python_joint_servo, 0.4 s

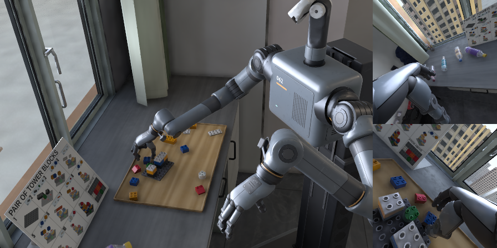R joints -2 44 -12 87 17 -47 45, 531 -489 41, 2 1 -100, 90 -44 1, 48, tips 17 14 124, 26 79 125, 6 79 125, -13 40 66. L joints 17 62 7 131 58 -97 36, 511 326 424, 0 0 -100, -100 0 0, 96, tips 17 13 122, 29 -106 123, 6 -107 125, -18 -107 121. Torso joints 736. Base. Camera 899 954 1240, -31 -76 -58, -91 42 -7
right.servo_j([-0.042, 0.766, -0.213, 1.519, 0.305, -0.815, 0.790])
right.gripper.move(0.048)
right.move_thumb(0.017, 0.014, 0.124)
right.move_index(0.026, 0.079, 0.125)
right.move_middle(0.006, 0.079, 0.125)
right.move_ring(-0.013, 0.040, 0.066)
left.servo_j([0.290, 1.074, 0.127, 2.285, 1.009, -1.695, 0.633])
left.gripper.move(0.096)
left.move_thumb(0.017, 0.013, 0.122)
left.move_index(0.029, -0.106, 0.123)
left.move_middle(0.006, -0.107, 0.125)
left.move_ring(-0.018, -0.107, 0.121)
torso.move(0.736)
base.move(0.000, 0.000, 0.000)

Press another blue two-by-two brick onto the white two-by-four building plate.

right.servo_j([-0.005, 0.752, -0.227, 1.450, 0.307, -0.784, 0.776])
right.move_thumb(0.017, 0.014, 0.123)
right.move_index(0.027, 0.079, 0.125)
right.move_middle(0.006, 0.078, 0.125)
